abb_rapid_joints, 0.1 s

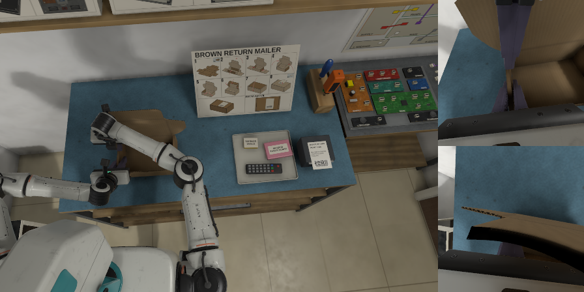R joints 83 -7 -79 57 -103 87 -120, 525 110 89, 8 15 -99, 6 -99 -14, 0. L joints 89 32 -116 124 -150 79 -70, 489 113 35, 68 2 -73, 3 -100 1, 12. Torso joints 376. Base. Camera 122 -264 1141, 35 -2 -94, -3 -100 1
T_ROB_R: MoveAbsJ [82.5,-7.0,-78.7,57.3,-103.1,86.6,-120.0], vmax, fine, tool0;
T_ROB_R: g_MoveTo 0.0;
T_ROB_L: MoveAbsJ [88.9,31.6,-116.0,123.7,-149.9,79.0,-69.9], vmax, fine, tool0;
T_ROB_L: g_MoveTo 12.4;
Set_torso [376.3];
Set_base [0.0,0.0,0.0];

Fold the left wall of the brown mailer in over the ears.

T_ROB_R: MoveAbsJ [81.1,-7.5,-80.3,55.9,-104.3,85.2,-120.4], vmax, fine, tool0;
T_ROB_R: g_MoveTo 0.4;
T_ROB_L: MoveAbsJ [89.0,31.6,-115.8,123.3,-149.3,78.6,-70.3], vmax, fine, tool0;
T_ROB_L: g_MoveTo 24.0;
Set_torso [374.9];
Set_base [-0.1,-0.1,0.0];
